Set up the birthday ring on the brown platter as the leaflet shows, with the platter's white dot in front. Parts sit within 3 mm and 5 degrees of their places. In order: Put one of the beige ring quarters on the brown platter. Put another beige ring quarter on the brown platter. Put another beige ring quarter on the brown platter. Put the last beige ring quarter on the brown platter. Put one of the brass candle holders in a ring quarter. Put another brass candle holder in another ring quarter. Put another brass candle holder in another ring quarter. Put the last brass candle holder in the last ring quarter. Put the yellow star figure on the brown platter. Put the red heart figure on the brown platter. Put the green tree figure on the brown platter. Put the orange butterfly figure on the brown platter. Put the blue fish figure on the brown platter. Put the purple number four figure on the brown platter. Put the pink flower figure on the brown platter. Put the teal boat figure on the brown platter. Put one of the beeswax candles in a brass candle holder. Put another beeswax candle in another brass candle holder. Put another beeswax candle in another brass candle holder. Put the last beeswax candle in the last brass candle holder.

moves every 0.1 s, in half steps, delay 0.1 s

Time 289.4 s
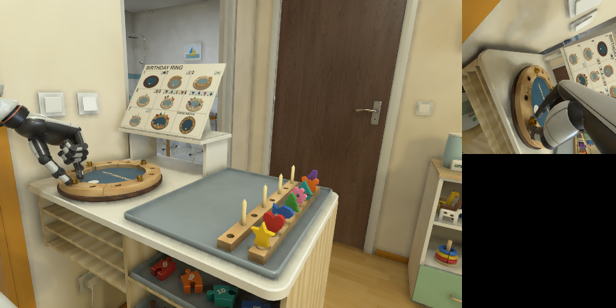C513 R387563435547588490522500598010t521544677i522588678m509562602r486557589l469557581e403453329

R536452481501502504500r500500503
R563458467503506508500m500500502r500500503l501499501
R586468455503508508500l501499501
R597478450501508509500r500500501
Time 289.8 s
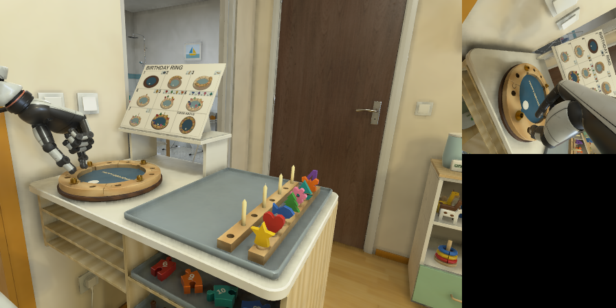C513 R395554431544589490524499597008t521545677i522588678m509562605r486557593l469556584e409449320

R600484450503508510500
R601490449504508509500
R599494449505508506500
R599496449505508506500
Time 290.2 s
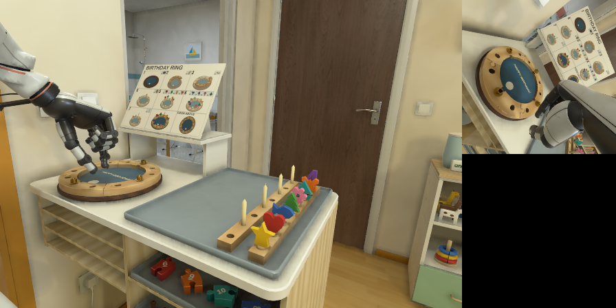C513 R416550420536593490529499596008t521545677i522588678m509562605r486557594l470556585e419447302

R602496446503508508500
R602494446503508508500
R602494446505508506500
R600494447505508506500
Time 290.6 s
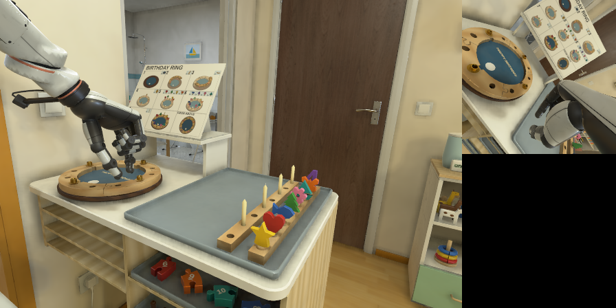C513 R440549407528596492535498593008t521545677i522587678m509562605r486557594l470555585e419449280

R600496447505510506500
R603496448505510506500
R602494446505508506500
R603496445503508508500
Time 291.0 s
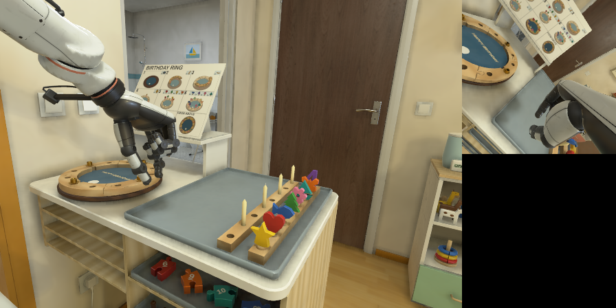C513 R459548398522597494541496591008t521545677i522587678m509562605r486557594l470555585e411451274

R603496445505508506500
R602496446505508506500
R599496446505508506500
R601498445505508506500
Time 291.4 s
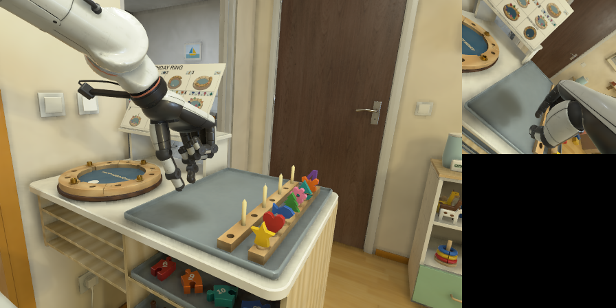C513 R482546385514599498547495588008t521545677i522587678m509562605r486557594l470555585e400451281

R599500446503506508500
R603500445503506508500
R602502446504508505500
R597506447504508505500
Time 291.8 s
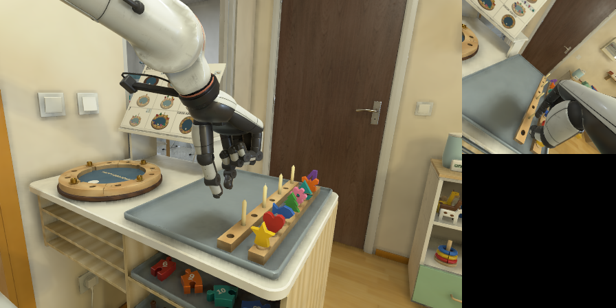C513 R501545376508600502551494586008t521545677i522587678m509562605r486557594l470555585e402449291

R588514451504508505500
R563526464502506503500
R533532481501502502500
R513524493
